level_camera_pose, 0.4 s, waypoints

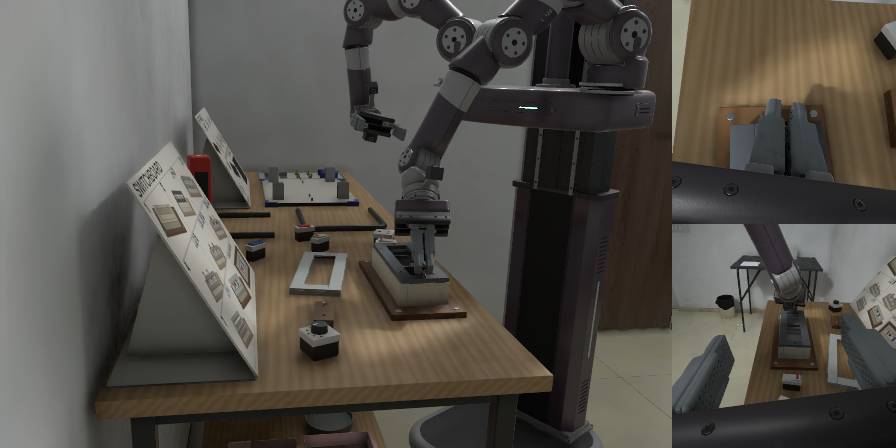R 114 136 1456, 16 7 -98, -96 -21 -17, 94. L 156 315 964, -3 65 -76, -100 1 5, 8. Base. Camera 398, 1 25 97, 100 -2 0
R529534614516507402404479483094 L539579491497565424400501505008 B500500500

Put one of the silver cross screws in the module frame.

L539579491497565424400502505000
